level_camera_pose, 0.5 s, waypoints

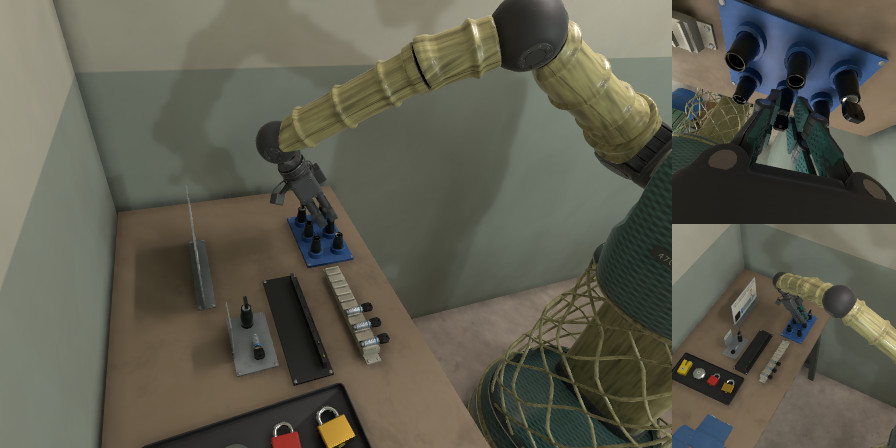R 22 599 804, 47 87 15, -34 2 94, 19. Base. Camera 676, 5 61 79, 100 -9 0
R505650451547587515466502594019 B500500500

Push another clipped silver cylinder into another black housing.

R505652451547587515466503594000
